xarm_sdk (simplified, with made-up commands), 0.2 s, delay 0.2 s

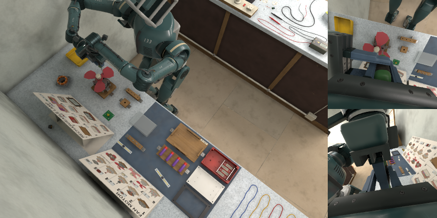R 395 -24 358, -17 96 -21, 98 18 1, 33. L 395 -26 338, 2 -15 -99, -17 97 -15, 29. Base. Camera 599 780 1422, -25 -31 -92, -77 64 0
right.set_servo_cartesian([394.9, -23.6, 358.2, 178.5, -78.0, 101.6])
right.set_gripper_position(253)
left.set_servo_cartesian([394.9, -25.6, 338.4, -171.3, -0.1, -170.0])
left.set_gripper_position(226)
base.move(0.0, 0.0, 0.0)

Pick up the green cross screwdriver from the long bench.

right.set_servo_cartesian([395.0, -23.6, 358.3, 178.1, -77.9, 102.0])
right.set_gripper_position(431)
left.set_servo_cartesian([394.8, -25.5, 338.6, -171.2, -0.1, -170.0])
left.set_gripper_position(8)
base.move(0.0, 0.2, 0.0)
